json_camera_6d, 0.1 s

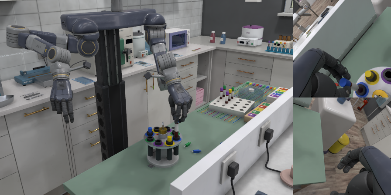R -291 70 994, 3 93 38, 23 36 -90, 45, tips 15 17 124, 24 77 125, 7 77 126, -10 40 66, -21 39 60. L 121 85 1048, 1 93 36, -44 -32 84, 10, tips 15 -32 124, 25 -56 126, 6 -57 125, -10 -43 56, -22 -42 51. Base. Camera 677, -2 -93 -38
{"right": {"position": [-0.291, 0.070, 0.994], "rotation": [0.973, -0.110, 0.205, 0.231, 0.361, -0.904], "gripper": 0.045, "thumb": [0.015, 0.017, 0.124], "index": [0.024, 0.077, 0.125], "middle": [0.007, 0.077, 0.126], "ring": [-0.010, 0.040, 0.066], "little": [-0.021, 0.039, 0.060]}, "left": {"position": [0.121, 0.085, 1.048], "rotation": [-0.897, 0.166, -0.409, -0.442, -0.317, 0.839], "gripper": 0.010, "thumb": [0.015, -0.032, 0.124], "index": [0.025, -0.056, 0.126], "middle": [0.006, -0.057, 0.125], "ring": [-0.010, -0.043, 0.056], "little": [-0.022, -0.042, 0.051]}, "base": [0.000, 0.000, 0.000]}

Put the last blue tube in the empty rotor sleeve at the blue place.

{"right": {"position": [-0.291, 0.070, 0.994], "rotation": [0.973, -0.109, 0.205, 0.231, 0.360, -0.904], "gripper": 0.046, "thumb": [0.015, 0.017, 0.124], "index": [0.024, 0.077, 0.125], "middle": [0.007, 0.077, 0.126], "ring": [-0.010, 0.040, 0.066], "little": [-0.021, 0.039, 0.060]}, "left": {"position": [0.122, 0.114, 1.060], "rotation": [-0.897, 0.167, -0.409, -0.441, -0.317, 0.840], "gripper": 0.000, "thumb": [0.017, -0.043, 0.121], "index": [0.023, -0.049, 0.124], "middle": [0.006, -0.053, 0.124], "ring": [-0.011, -0.043, 0.056], "little": [-0.022, -0.042, 0.051]}, "base": [0.000, 0.000, 0.000]}
